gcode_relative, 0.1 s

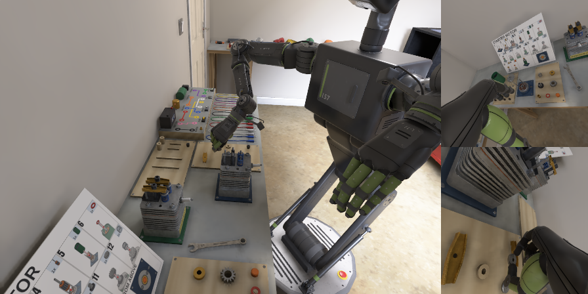R 401 -268 40, 21 -31 -93, 88 48 3, 8, tips 18 30 107, 18 62 108, 6 45 63, -10 43 56, -22 41 51. L 405 344 339, 0 0 -100, -100 0 0, 96, tips 15 12 123, 21 -106 124, 4 -106 125, -13 -107 122, -28 -104 102. Base. Camera 780 530 652, -36 -74 -56, -90 43 2

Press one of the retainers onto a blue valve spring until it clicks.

T1 G91 G1 X0.0 Y2.7 Z14.2 A0.0 B-0.1 C-0.6 S0.0
